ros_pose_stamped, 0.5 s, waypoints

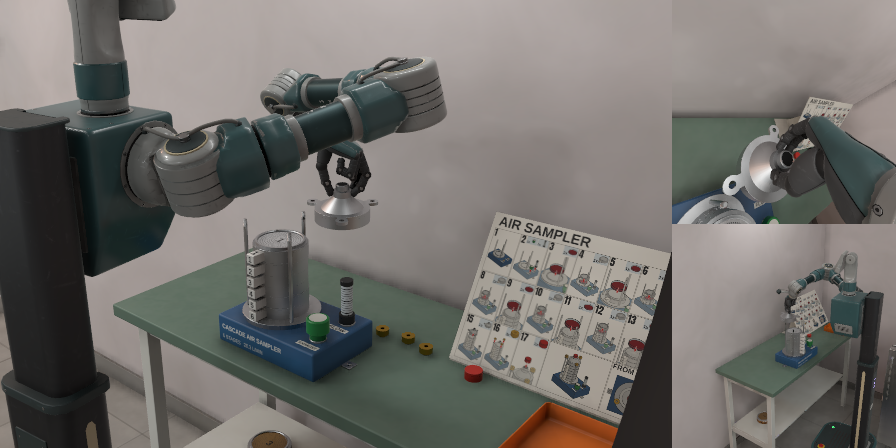R 506 -124 312, 2 1 -100, 67 -74 1, 28, tips 15 26 124, 24 68 125, 6 69 125, -10 43 56, -22 42 51. Base. Camera -692 -896 772, 78 51 -35, 55 -84 -1
pose: {position: {x: 0.5063, y: -0.1237, z: 0.3119}, orientation: {x: 0.934, y: 0.358, z: 0.010, w: 0.001}}
gripper: {position: 0.0279}
thumb: {thumb_x: 0.0154, thumb_y: 0.0256, thumb_z: 0.1240}
index: {index_x: 0.0241, index_y: 0.0676, index_z: 0.1249}
middle: {middle_x: 0.0062, middle_y: 0.0694, middle_z: 0.1254}
ring: {ring_x: -0.0100, ring_y: 0.0426, ring_z: 0.0559}
little: {little_x: -0.0218, little_y: 0.0421, little_z: 0.0508}
base: {forward: 0.0000, left: 0.0000, turn_left: 0.000}

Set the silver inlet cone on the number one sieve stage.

pose: {position: {x: 0.4341, y: -0.0514, z: 0.3589}, orientation: {x: 0.878, y: 0.478, z: 0.008, w: 0.002}}
gripper: {position: 0.0123}
thumb: {thumb_x: 0.0174, thumb_y: 0.0536, thumb_z: 0.1140}
index: {index_x: 0.0221, index_y: 0.0546, index_z: 0.1208}
middle: {middle_x: 0.0054, middle_y: 0.0544, middle_z: 0.1194}
ring: {ring_x: -0.0097, ring_y: 0.0414, ring_z: 0.0573}
little: {little_x: -0.0214, little_y: 0.0422, little_z: 0.0508}
base: {forward: 0.0000, left: 0.0002, turn_left: 0.000}
